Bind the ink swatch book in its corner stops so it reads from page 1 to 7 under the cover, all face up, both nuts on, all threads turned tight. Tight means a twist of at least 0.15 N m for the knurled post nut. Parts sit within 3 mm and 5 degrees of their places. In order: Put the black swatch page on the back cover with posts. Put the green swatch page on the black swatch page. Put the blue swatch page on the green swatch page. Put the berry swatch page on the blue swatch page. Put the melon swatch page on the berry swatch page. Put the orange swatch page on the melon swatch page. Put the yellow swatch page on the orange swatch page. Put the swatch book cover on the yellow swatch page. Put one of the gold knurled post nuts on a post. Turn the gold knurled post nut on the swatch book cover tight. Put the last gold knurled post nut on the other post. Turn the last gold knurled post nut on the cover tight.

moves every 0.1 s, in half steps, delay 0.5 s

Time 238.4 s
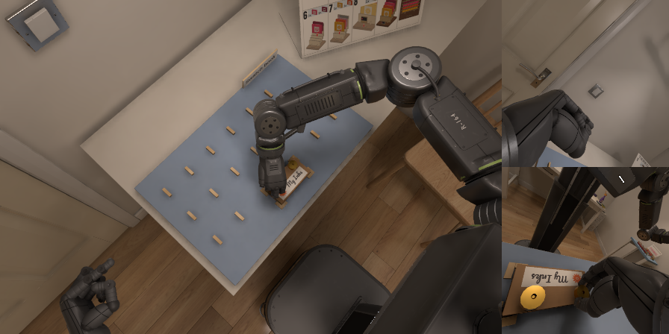C571 R522706311500600500516500401016t512526604i520554605m504554605r492534549l482533544e584640346 L452633256546499589589499454000t518463567i515460605m505463563r492466556l481468550e493675158

R500500500500602503500t505525490i498486496m500490496
R500500500502596501500t506528488i498486495m499489495e509420495
R500500500500588500500r500501500e499434492
R501500498497582500500t506527489e510490500
R501500498497586500500t506526489
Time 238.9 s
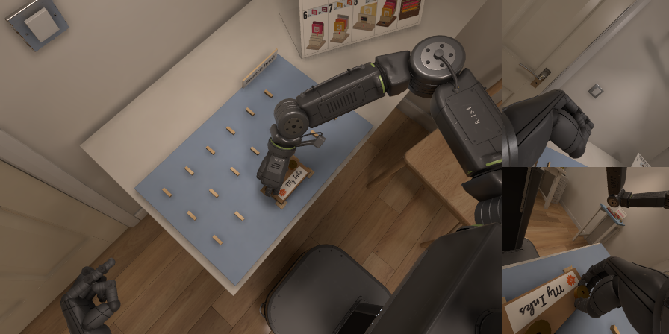C571 R522706311501600500460501408016t511525604i520554605m505553605r492535548l482534543e595636350 L452633256546499589589499454000t518463567i515460605m505463563r492466556l481468550e493675158

R502500501499596502500t506523491i497488496m500491496
R502500501500602503500t508525490m500490496
R500500503503606502500
R500500503503606502500t509525490e465554493
R502500501502604501500e445536486
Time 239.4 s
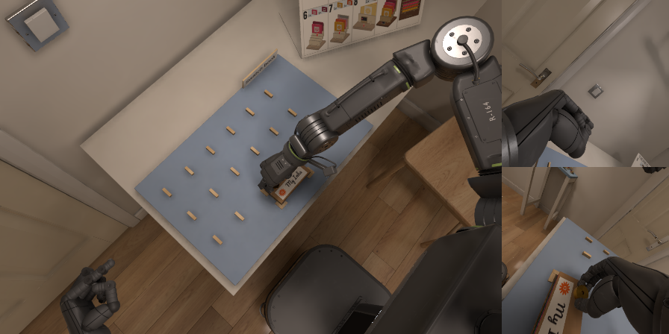C571 R522706311501600500412501452016t510525604i521553605m505553605r491536547l482535542e598624350 L452633256546499589589499454000t518463567i515460605m505463563r492466556l481468550e493675158

R501500498502592501500e433516482
R501500498502576501500e432494480
R503502500503550500500
Rt509524491
hold
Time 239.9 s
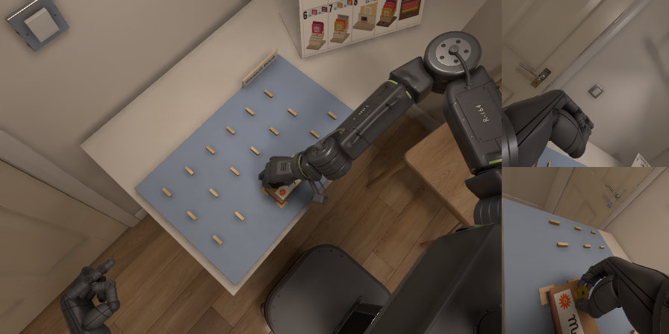C571 R522706311501600499402501518016t510525604i520553605m505554605r491536547l482535542e600637352 L452633256546499589589499454000t518463567i515460605m505463563r492466556l481468550e493675158

hold
Rt509523491m499491496
Rt509521492i498488496
Rt504511497i499494498m500496498
R503500500t499500500i499500500m501500500e494488498
